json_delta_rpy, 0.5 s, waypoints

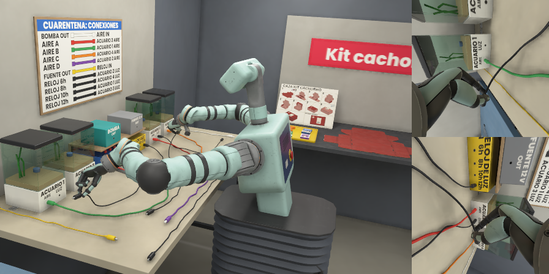R 575 -388 920, 7 -70 -71, 99 10 0, 0, tips 13 31 104, 14 46 106, 6 37 57. L 571 395 920, 6 70 -71, -100 10 0, 0, tips 13 -31 104, 14 -47 105, 6 -37 57. Base. Camera -153 1342 1501, 30 -91 -30, -94 -33 7

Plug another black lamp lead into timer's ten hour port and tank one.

{"right": {"position": {"x": 16.2, "y": 30.1, "z": -11.8}, "rotation": {"roll": 0.6, "pitch": -0.1, "yaw": 20.8}, "thumb": {"thumb_x": 1.1, "thumb_y": 9.7, "thumb_z": -3.0}, "index": {"index_x": 2.2, "index_y": -9.8, "index_z": -3.2}, "middle": {"middle_x": 0.0, "middle_y": 0.2, "middle_z": -2.5}}, "left": {"position": {"x": 17.0, "y": -22.8, "z": -12.0}, "rotation": {"roll": -0.5, "pitch": -0.5, "yaw": -20.7}, "thumb": {"thumb_x": 0.1, "thumb_y": -7.6, "thumb_z": -2.4}, "index": {"index_x": 1.1, "index_y": 7.6, "index_z": -2.4}, "middle": {"middle_x": 0.0, "middle_y": -0.1, "middle_z": -3.5}}, "base": {"forward": 0.1, "left": 0.1, "turn_left": 0.0}}
